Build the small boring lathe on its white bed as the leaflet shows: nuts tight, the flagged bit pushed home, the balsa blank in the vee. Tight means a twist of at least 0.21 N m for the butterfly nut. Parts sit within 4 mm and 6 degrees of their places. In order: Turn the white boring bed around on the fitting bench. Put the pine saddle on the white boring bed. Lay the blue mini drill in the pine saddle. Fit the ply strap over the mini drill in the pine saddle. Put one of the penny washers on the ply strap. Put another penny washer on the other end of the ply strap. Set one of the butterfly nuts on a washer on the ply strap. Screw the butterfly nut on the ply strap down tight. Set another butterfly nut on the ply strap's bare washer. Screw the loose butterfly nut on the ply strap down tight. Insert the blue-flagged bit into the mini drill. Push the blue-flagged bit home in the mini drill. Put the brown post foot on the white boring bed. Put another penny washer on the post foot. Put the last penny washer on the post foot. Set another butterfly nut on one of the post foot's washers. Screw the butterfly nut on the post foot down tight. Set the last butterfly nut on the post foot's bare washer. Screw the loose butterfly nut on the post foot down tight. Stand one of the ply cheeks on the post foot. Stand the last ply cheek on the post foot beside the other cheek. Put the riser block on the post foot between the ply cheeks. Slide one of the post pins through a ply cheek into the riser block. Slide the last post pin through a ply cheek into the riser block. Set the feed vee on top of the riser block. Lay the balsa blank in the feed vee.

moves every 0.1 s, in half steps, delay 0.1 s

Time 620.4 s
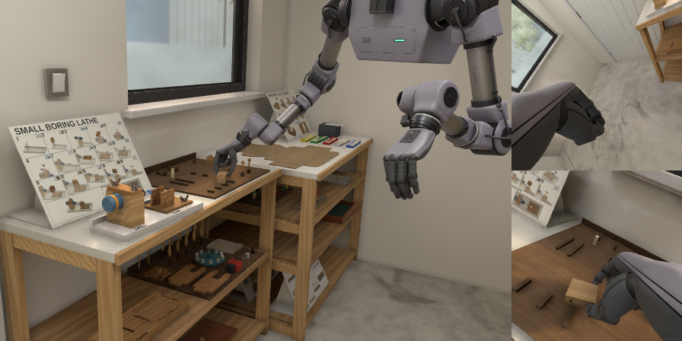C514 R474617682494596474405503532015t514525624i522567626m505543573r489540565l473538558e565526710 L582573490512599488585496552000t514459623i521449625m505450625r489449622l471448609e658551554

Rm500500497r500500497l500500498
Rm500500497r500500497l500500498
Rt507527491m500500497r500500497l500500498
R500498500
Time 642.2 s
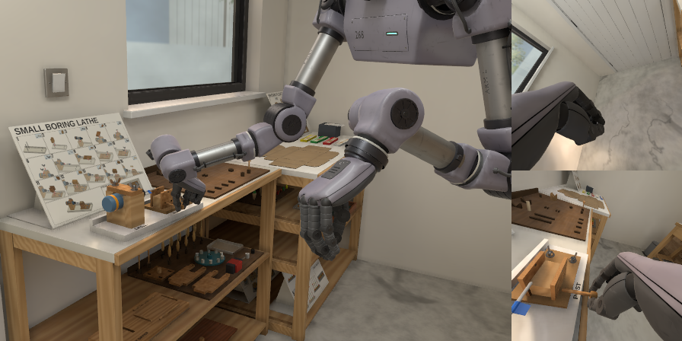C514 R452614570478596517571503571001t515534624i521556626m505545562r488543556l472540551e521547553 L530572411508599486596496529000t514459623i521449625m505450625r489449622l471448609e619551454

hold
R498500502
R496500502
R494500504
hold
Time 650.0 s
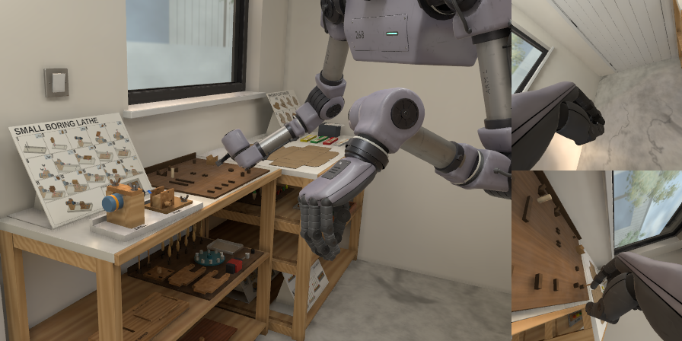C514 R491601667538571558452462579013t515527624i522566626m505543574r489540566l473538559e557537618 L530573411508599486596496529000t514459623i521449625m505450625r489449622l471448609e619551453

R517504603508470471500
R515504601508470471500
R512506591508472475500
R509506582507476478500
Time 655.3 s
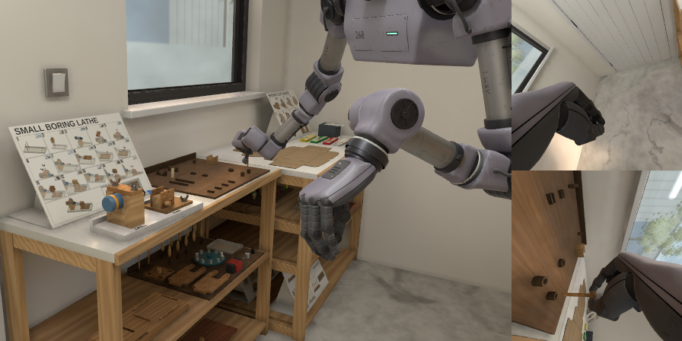C514 R495600704535555576421475555001t514534623i521557625m505545563r488542556l472540551e556527629 L530573411508599486596496529000t514459623i521449625m505450625r489449622l471448609e619551454

R466494402484524535500
R468496402484524535500
R468494402484526535500
R466494402484526533500
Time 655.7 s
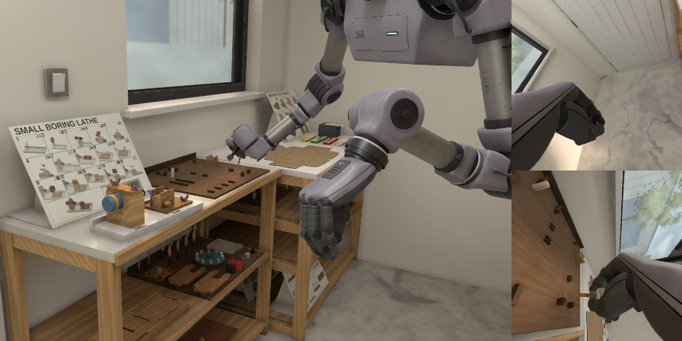C514 R489599684531571563438464570001t514534623i521557625m505545563r488542556l472540551e557528628 L530573411508599486596496529000t514459623i521449625m505450625r489449622l471448609e619551454

R466494402484524533500
R467496400484524535500
R470496404484524535500
R468496404484526535500
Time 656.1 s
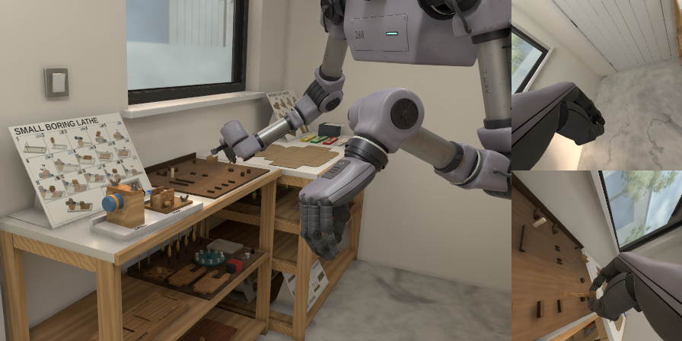C514 R482598663522584550461461584001t514534623i521557625m505545563r488542556l472540551e556534621 L530573411508599486596496529000t514459623i521449625m505450625r489449622l471448609e619551454

R468496404484524533500
R470496402484524533500t504511497m500500499r500501499
R470496402484524533500
R470498404484524533500
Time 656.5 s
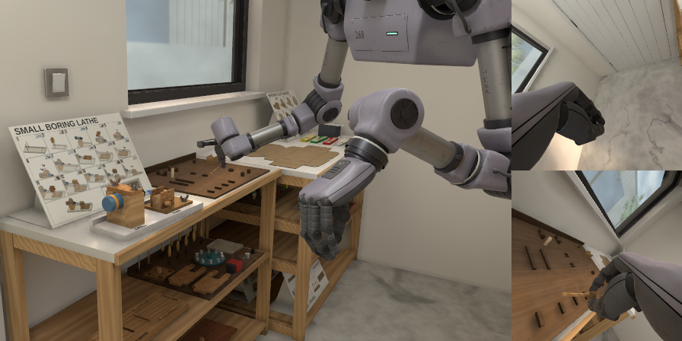C514 R475598642507593537487464593001t514534623i521557625m505545563r488542556l472540551e554542611 L530573411508599486596496529000t514459623i521449625m505450625r489449622l471448609e619551454

R470498402484524535500
R472498402484524535500
R472498404484524533500
R470498402484524535500
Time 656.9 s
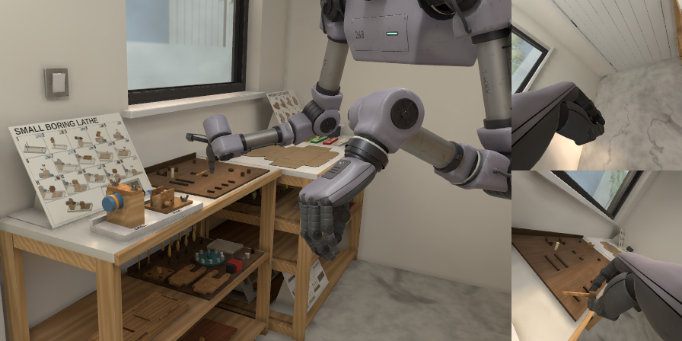C514 R468597621488596526511475596002t515534624i521557625m505545562r488543555l472540551e551549596 L530572411508599486596496529000t514459623i521449625m505450625r489449622l471448609e619551454

R469500400484524535500
R472500404484524533500
R472500406484522533500
R474500413486520531500
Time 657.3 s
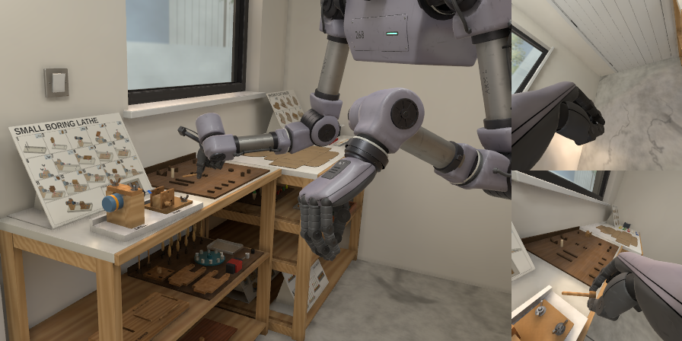C514 R461597600468593519533492594002t515534624i521557625m505545562r488543555l472540551e548553579 L530573411509599486596496529000t514459623i521449625m505450625r489449622l471448609e619551454

R479500427488518525500
R482498445491514519500
R490500469495508512500
hold
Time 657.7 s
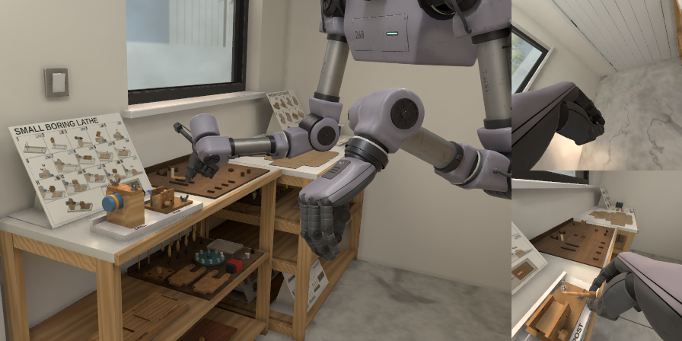C514 R455596584454587517545507589002t515534624i521557625m505545562r488543555l472540551e546554566 L530572411508599486596496529000t514459623i521449625m505450625r489449622l471448609e619551454

R500500500
hold
hold
B505506493
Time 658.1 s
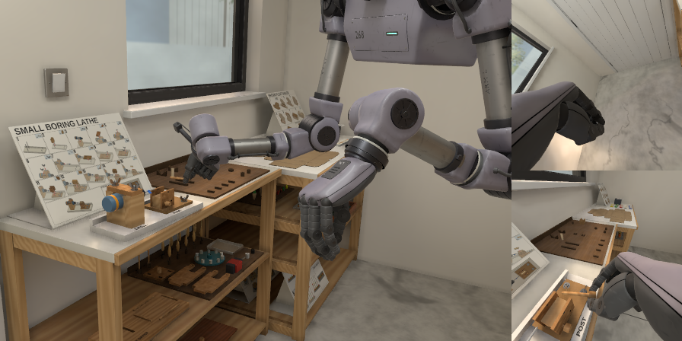C514 R455596583452586517546509588002t515534624i521557625m505545562r488543555l472540551e546554565 L530573411508599486596496529000t514459623i521449625m505450625r489449622l471448609e619551454

B513517480
B523529467
B531538456
B537544449
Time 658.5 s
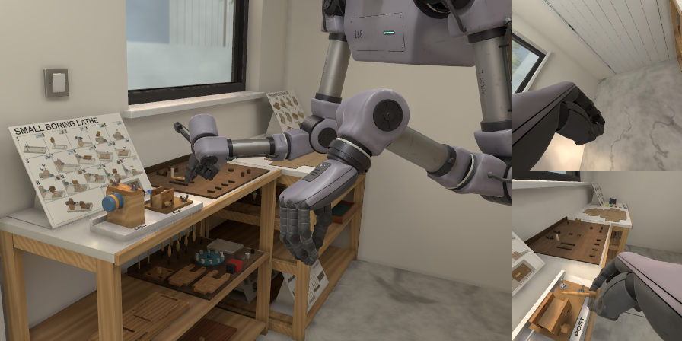C514 R456596582453586520552509585002t515534624i521557625m505545562r488543555l472540551e546554559 L520573406508599485597496522000t514459623i521449625m505450625r489449622l471448609e613551445

B539547445
B537545448
B532539455
B526531464
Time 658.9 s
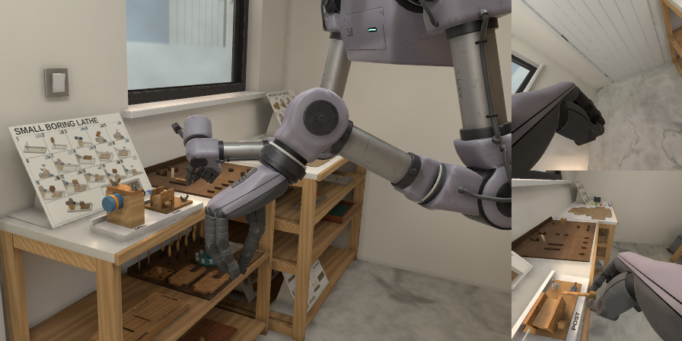C514 R458596578456586525563509577002t515534624i521557625m505545562r488543555l472540551e544554542 L497572395505599484600496509000t514459623i521449625m505450625r489449622l471448609e593551418

B516520477
hold
hold
hold
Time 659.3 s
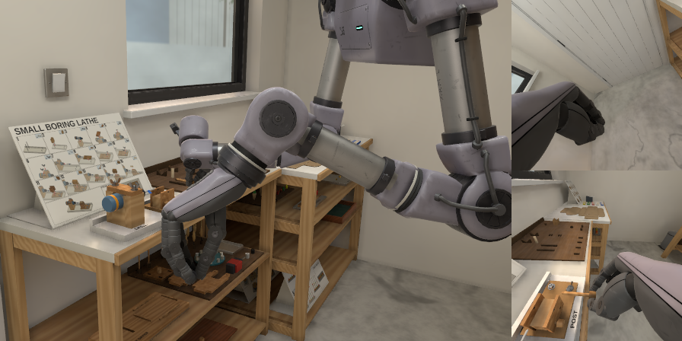C514 R459596575458586529568509572002t515534624i521557625m505545562r488543555l472540551e542554533 L484572390504599484600496502000t514459623i521449625m505450625r489449622l471448609e581551406

hold
hold
hold
R500524498
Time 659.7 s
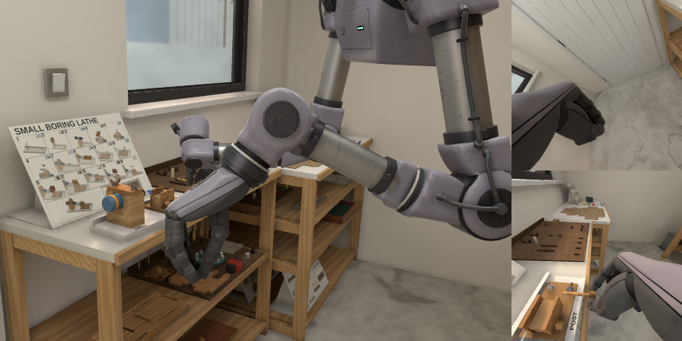C514 R459596576458586529568509573002t515534624i521557625m505545562r488543555l472540551e542554534 L485573391504599484600496502000t514459623i521449625m505450625r489449622l471448609e582551407

R498552496
R500572494500498500500
R498576494
R490560501500500500500
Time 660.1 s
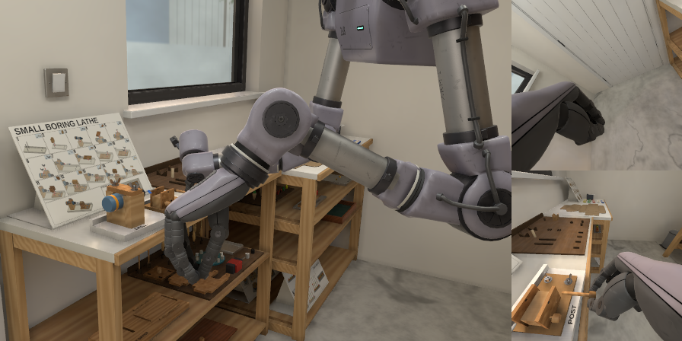C514 R459608575458586529568509573002t515534624i521557625m505545562r488543555l472540551e541554533 L485572390504599484600496502000t514459623i521449625m505450625r489449622l471448609e582551407

R480530507500502500500
R483512509
hold
hold
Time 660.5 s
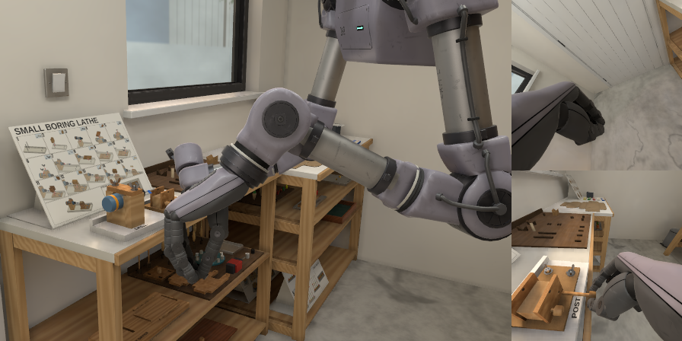C514 R456614576458586529569508572002t515534624i521557625m505545562r488543555l472540551e536553533 L485572390504599484600496502000t514459623i521449625m505450625r489449622l471448609e582551407

hold
hold
R496500500500502500500
R494498502
R492498503
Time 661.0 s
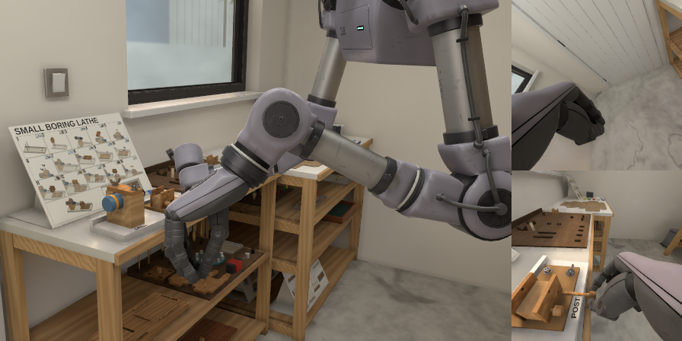C514 R456614576458586529569509572002t515534624i521557625m505545562r488543555l472540551e536553533 L485573390504599484600496502000t514459623i521449625m505450625r489449622l471448609e582551407

R496500502
R496500502
hold
R498500502
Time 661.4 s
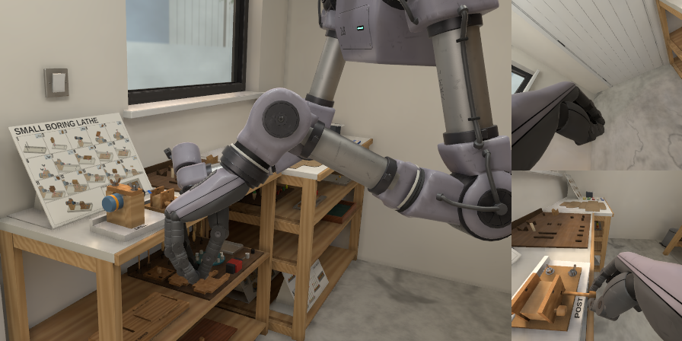C514 R454614577458586530569509572002t515534624i521557625m505545562r488543555l472540551e534553533 L485572390504599484600496502000t514459623i521449625m505450625r489449622l471448609e582551407

R498500502
R496500502
hold
R496500500
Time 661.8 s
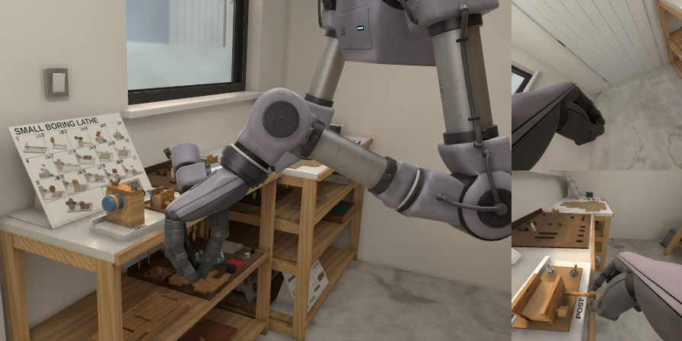C514 R454614577458586530569509572002t515534624i521557625m505545562r488543555l472540551e534553534 L485573390504599484600496502000t514459623i521449625m505450625r489449622l471448609e582551407

R496500502
R496500502
R496500502
R496500502
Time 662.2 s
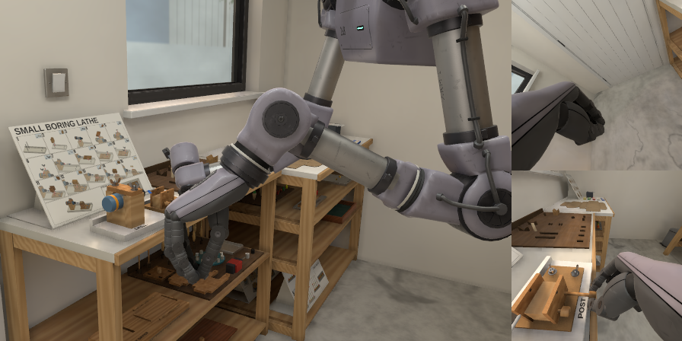C514 R453614577458586530569509572002t515534624i521557625m505545562r488543555l472540551e533553534 L485573390504599484600496502000t514459623i521449625m505450625r489449622l471448609e582551407

R496500504
R496500504
R494500502
R492500503
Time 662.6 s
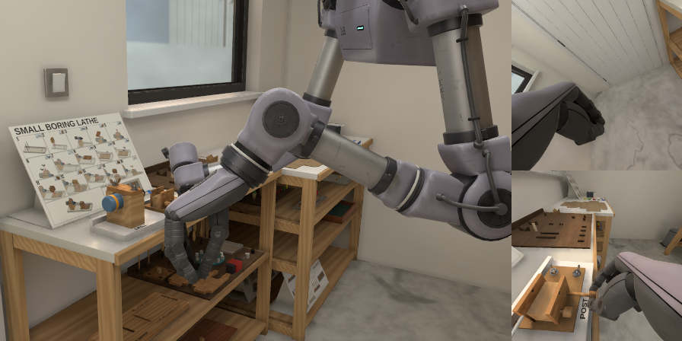C514 R452614578458586530569509572002t515534624i521557625m505545562r488543555l472540551e532553534 L485573390504599484600496502000t514459623i521449625m505450625r489449622l471448609e582551407

R490500505
R490498507
R490498507
R492500505
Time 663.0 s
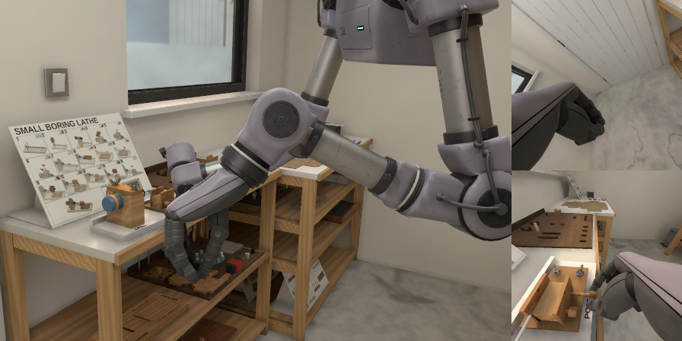C514 R450614579458586530569509572002t515534624i521557625m505545562r488543555l472540551e530552535 L485573390504599484600496502000t514459623i521449625m505450625r489449622l471448609e582551407

R492500505
R490500505
R490500505
R490500505
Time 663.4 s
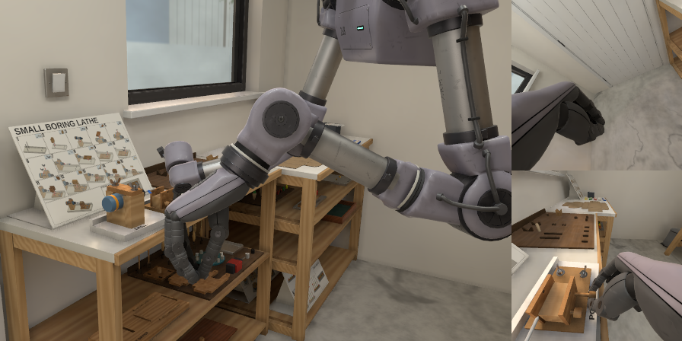C514 R449614580459586530569509572002t515534624i521557625m505545562r488543555l472540551e528552535 L485573390504599484600496502000t514459623i521449625m505450625r489449622l471448609e582551407

R492500505
hold
R498500502
hold
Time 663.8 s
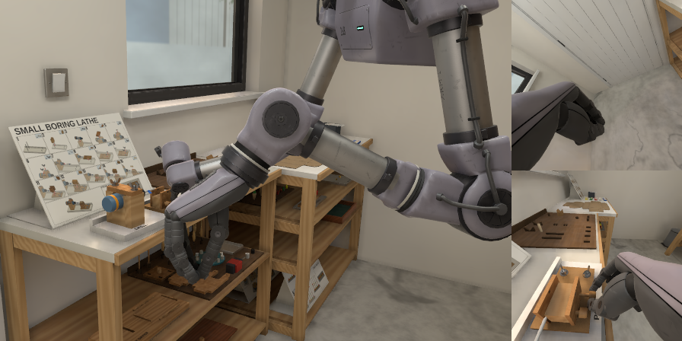C514 R447614581458586530569509572002t515534624i521557625m505545562r488543555l472540551e526551536 L485573390504599484600496502000t514459623i521449625m505450625r489449622l471448609e582551407

hold
hold
Rt502509497i499492497
Rt501503499i500497499
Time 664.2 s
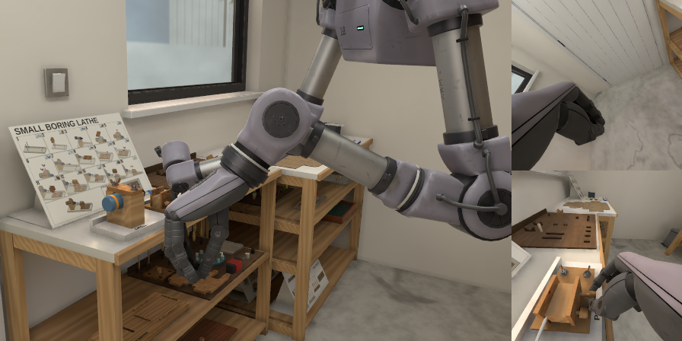C514 R447614581458586530569509572002t515534624i521557625m505545562r488543555l472540551e526551536 L485573390504599484600496502000t514459623i521449625m505450625r489449622l471448609e582551407

Rt500499500i500501500
hold
Rt500499500i500501500
Rt500499500
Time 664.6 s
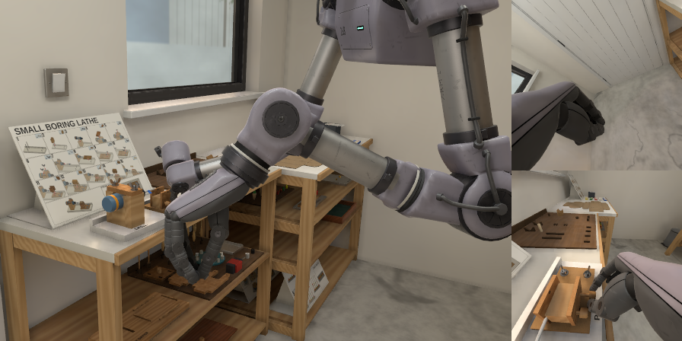C514 R447614581458586530569509572004t515532624i521558625m505545562r488543555l472540551e526551536 L485573390504599484600496502000t514459623i521449625m505450625r489449622l471448609e582551407

Rt500498500i500502500
hold
Ri500502500m500500501r500500501
Ri500502500m500499505r500498504l500499503
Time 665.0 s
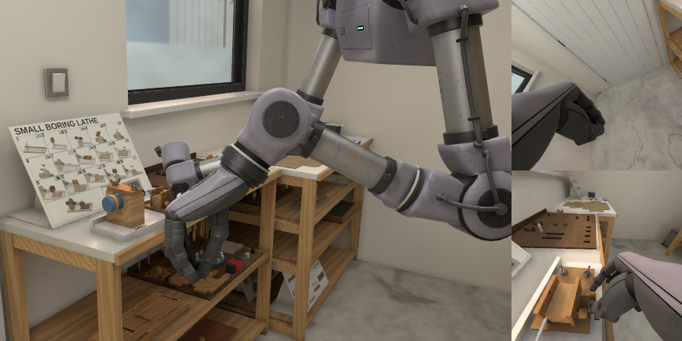C514 R447614581458586530569509572007t514531624i522560625m505545562r488543555l472540551e526551536 L485573390504599484600496502000t514459623i521449625m505450625r489449622l471448609e582551407

R502500498i500502500m500499507r500498506l500499504
R510500493i500502500m500499507r500498506l500499505
R517500489m500500506r500499505l500499504
R515500483m500500504r500499504l500499504
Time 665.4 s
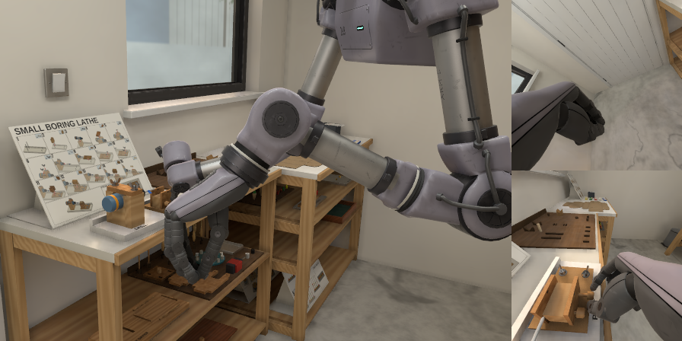C514 R448614580458586530569509572007t514530624i522562625m505543570r489541562l473539556e527551536 L485572390504599484600496502000t514459623i521449625m505450625r489449622l471448609e582551407

R505500480m500500503r500500503
R493498482r500500502
R489498487
R492500493
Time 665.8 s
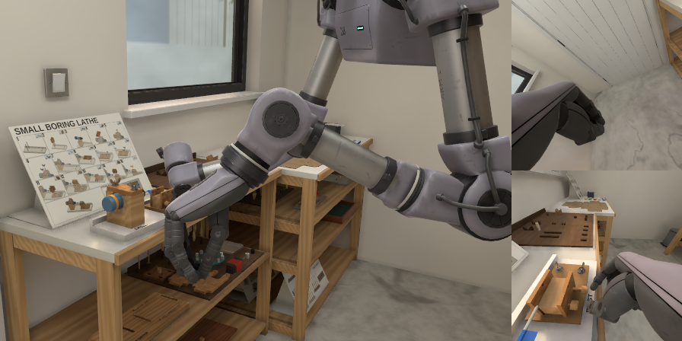C514 R449614577458586530569509572008t514530624i522563625m505543574r489540566l473538559e529552533 L485572390504599484600496502000t514459623i521449625m505450625r489449622l471448609e582551407

hold
R500500500
hold
hold
R496500502
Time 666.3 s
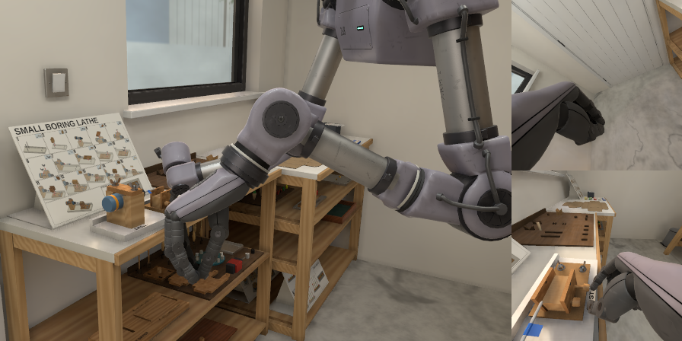C514 R448614576458586530569509572008t514530624i522563625m505543574r489540566l473538559e528551533 L485573390504599484600496502000t514459623i521449625m505450625r489449622l471448609e582551407

R494500504
R490500505
R492500505
R490500505
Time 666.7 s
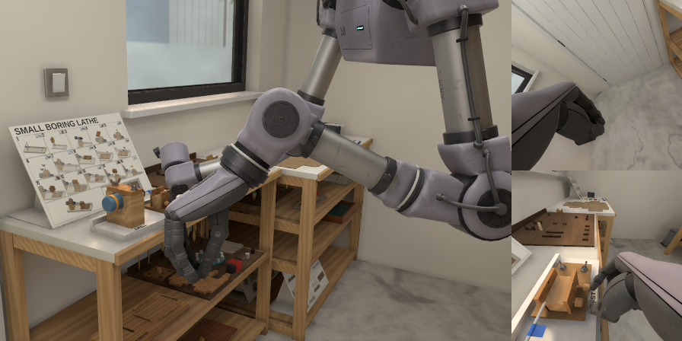C514 R447614577458586530569509572008t514530624i522563625m505543574r489540566l473538559e526551533 L485573390504599484600496502000t514459623i521449625m505450625r489449622l471448609e582551407

R490500505
R490500505
R492500507
R492500507
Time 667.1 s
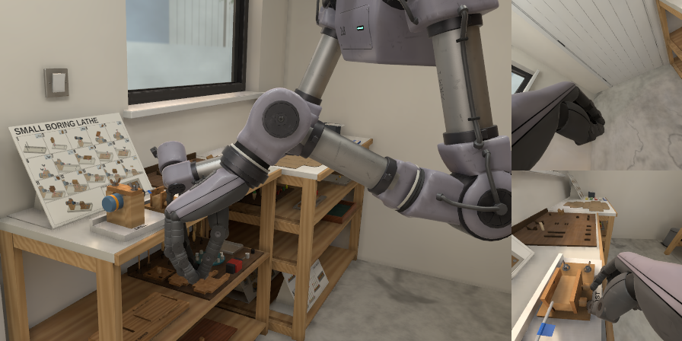C514 R445614577458586530569509572008t514530624i522563625m505543574r489540566l473538559e524550533 L485572390504599484600496502000t514459623i521449625m505450625r489449622l471448609e582551407

R492498505
R494498502t501499500
Rt502498501
R496500502
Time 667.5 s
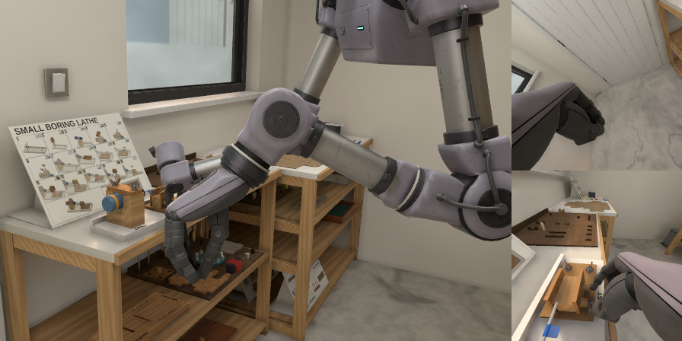C514 R444614578459586530569509572007t514531624i522563625m505543574r489540566l473538559e523550534 L485573390504599484600496502000t514459623i521449625m505450625r489449622l471448609e582551407

hold
R498498502t503498501
R504490498t503497501i500501500
R510480493t503497501
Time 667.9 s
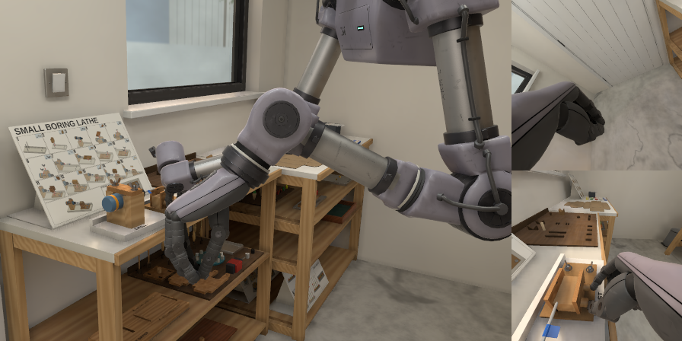C514 R444614578459586529569509572007t514531624i522563625m505543574r489540566l473538559e523550534 L485573390504599484600496502000t514459623i521449625m505450625r489449622l471448609e582551407

R512472493
R510470495t499500500
R504480498
Rt499501499
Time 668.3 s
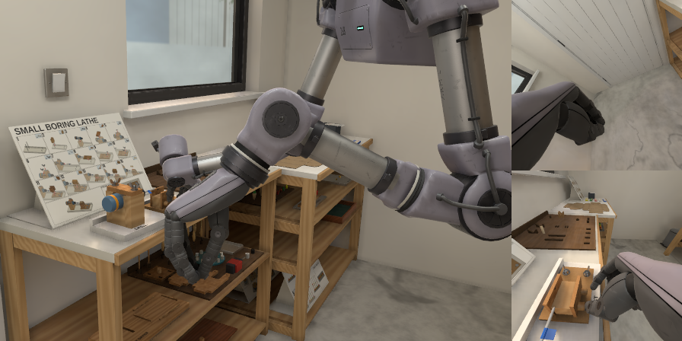C514 R446608577458586530569509572010t516528625i522564625m505543574r489540566l473538559e527551534 L485573390504599484600496502000t514459623i521449625m505450625r489449622l471448609e582551407

R502500500
Rt500501500
R502502500500498500500
R504512498500486500500
R506524498500476500500
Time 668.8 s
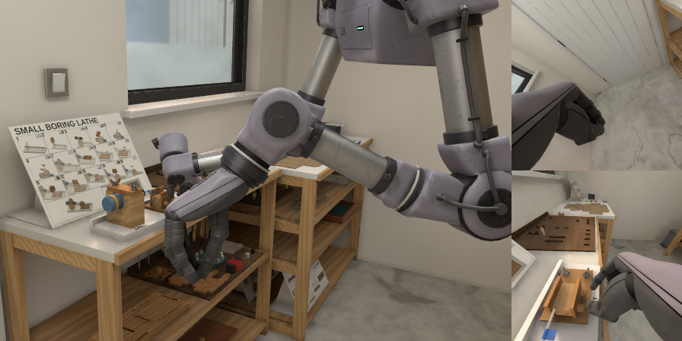C514 R446608577458586529569509572009t515529624i522564625m505543574r489540566l473538559e527551533 L485572390504599484600496502000t514459623i521449625m505450625r489449622l471448609e582551407

R504530500500476500500
R498526504500482500500
R494514504500490500500
hold
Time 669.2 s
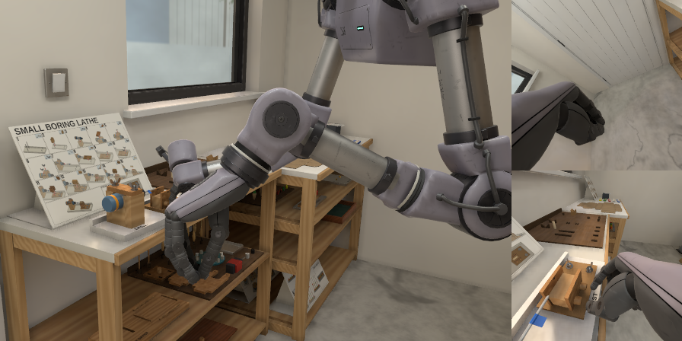C514 R447613577455586523557508582009t515530625i522564625m505543574r489540566l473538559e532553534 L485573390504599484600496502000t514459623i521449625m505450625r489449622l471448609e582551407

hold
hold
R498500500
R494500502
R492500505
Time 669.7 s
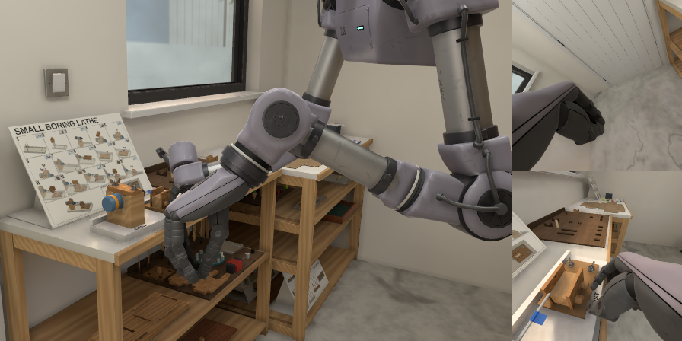C514 R446614577454586522556508583009t515530625i522564625m505543574r489540566l473538559e532553535 L485573390504599484600496502000t514459623i521449625m505450625r489449622l471448609e582551407

R490498507
R492500505
hold
R500500500
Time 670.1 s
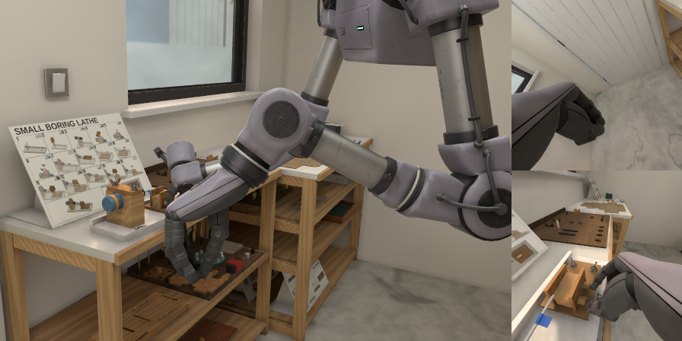C514 R445613578455586522556508583009t515530625i522563625m505543574r489540566l473538559e530552535 L485573390504599484600496502000t514459623i521449625m505450625r489449622l471448609e582551407

hold
hold
hold
hold
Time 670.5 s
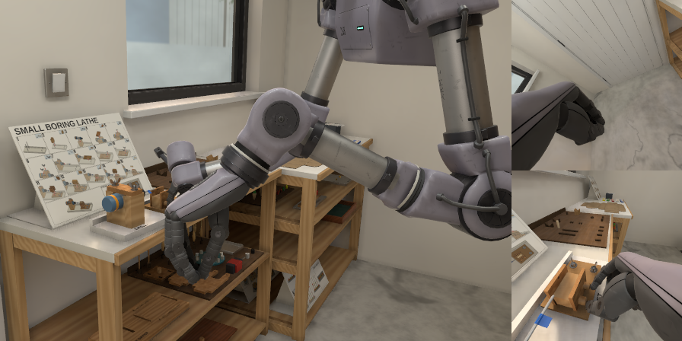C514 R445613578454586522556508583009t515530625i522564625m505543574r489540566l473538559e530552535 L485573390504599484600496502000t514459623i521449625m505450625r489449622l471448609e582551407

hold
R508490495
R513480491
R513472491
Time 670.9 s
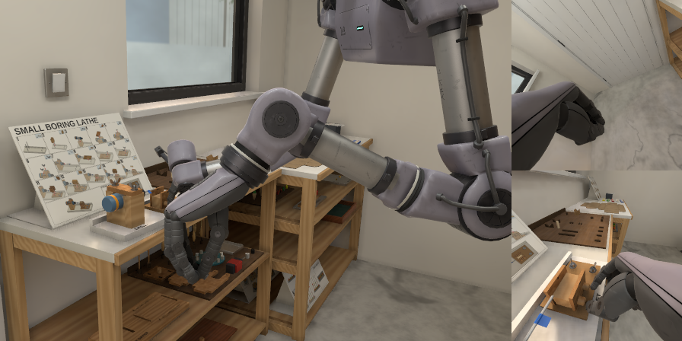C514 R446612577454586522556508583009t515530625i522564625m505543574r489540566l473538559e531552535 L485572390504599484600496502000t514459623i521449625m505450625r489449622l471448609e582551407

R508470495
R504478500
hold
hold
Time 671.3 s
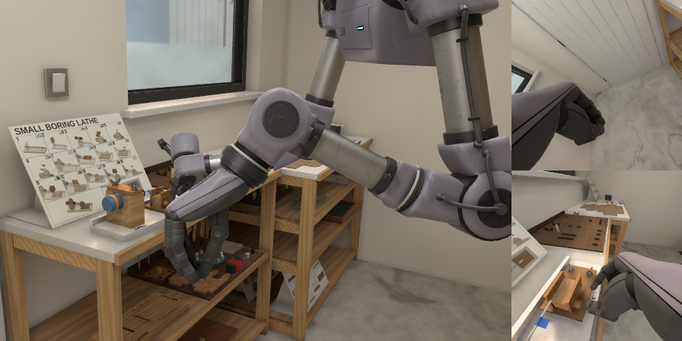C514 R447607576454586522556509583009t515530625i522564625m505543574r489540566l473538559e535553534 L485573390504599484600496502000t514459623i521449625m505450625r489449622l471448609e582551407

hold
hold
R513500519500494496500t499498500i500502500
R529498542501488488500t500494500i501505500
R548498567503482482500t500491500i501508501
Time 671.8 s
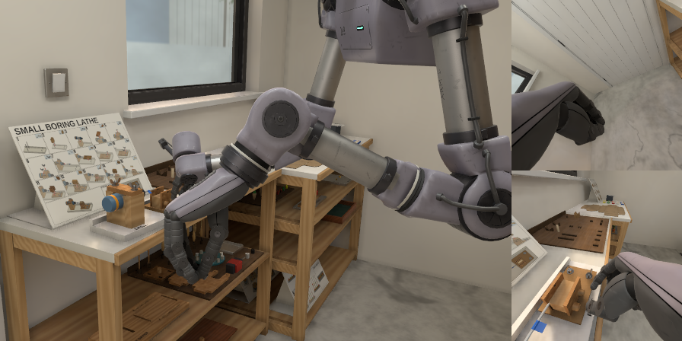C514 R448607577455587521555508583009t515529625i522564625m505543574r489540566l473538559e536553536 L485572390504599484600496502000t514459623i521449625m505450625r489449622l471448609e582551407

R555498579503476478500t500489500i501510501
R562498586502474474500
R562498590504474472500
R562498590504474474500
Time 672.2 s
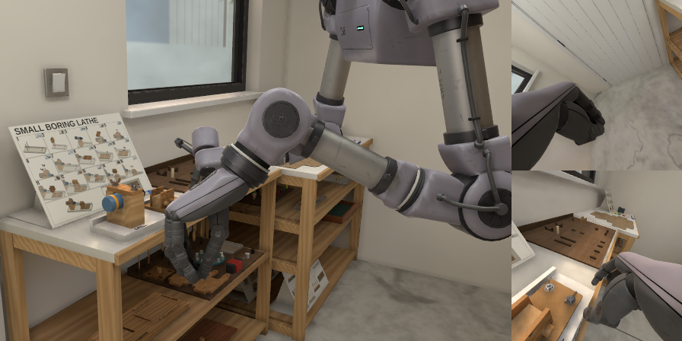C514 R462607595468593516539498592026t515518625i523575626m505543574r489540566l473538559e546553550 L485573391504599484600496502000t514459623i521449625m505450625r489449622l471448609e582551407

R564498590504474474500
R562498588502476474500
R562498588502476474500
R562498586504476474500
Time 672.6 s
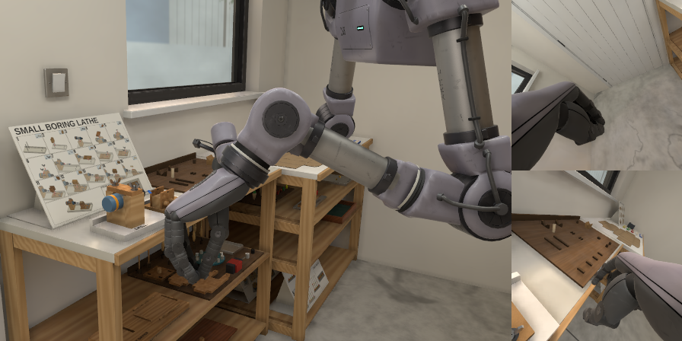C514 R475607614484598514520490597028t515517625i523576626m505543574r489540566l473538559e556547567 L485572390504599484600496502000t514459623i521449625m505450625r489449622l471448609e582551407

R557498580504476476500
R548500567503480480500
R537498552501486484500
R520500527501492492500
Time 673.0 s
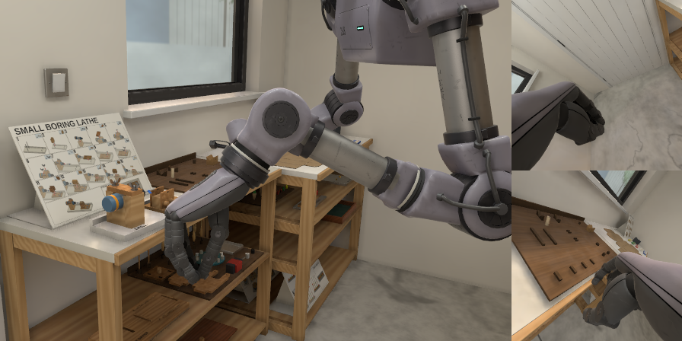C514 R487607630497599515502485599028t515517625i523576626m505543574r489540566l473538559e564538582 L485573391504599484600496502000t514459623i521449625m505450625r489449622l471448609e582551407

hold
R500500500
hold
hold
R500500500
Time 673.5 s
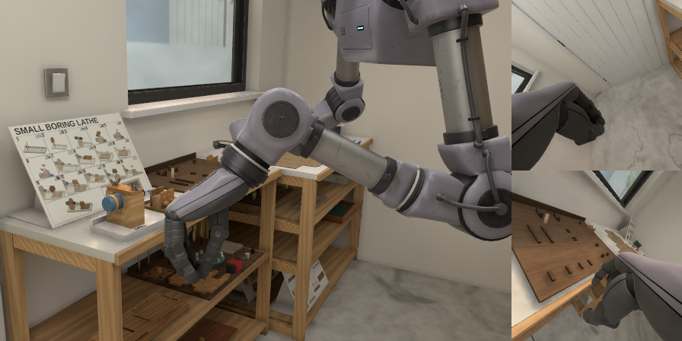C514 R489607632499599515500485599028t515517625i523576626m505543574r489540566l473538559e565535585 L485573390504599484600496502000t514459623i521449625m505450625r489449622l471448609e582551407

hold
R500502500
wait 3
B499498502
B495493506
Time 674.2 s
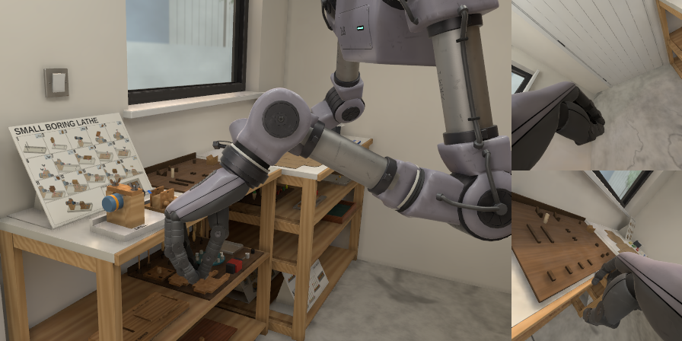C514 R489607632499599515500485599028t515517625i523576626m505543574r489540566l473538559e565535584 L485572390504599484600496502000t514459623i521449625m505450625r489449622l471448609e582551407

B489485513
B483477521
R502498502 B479469529
B474462535
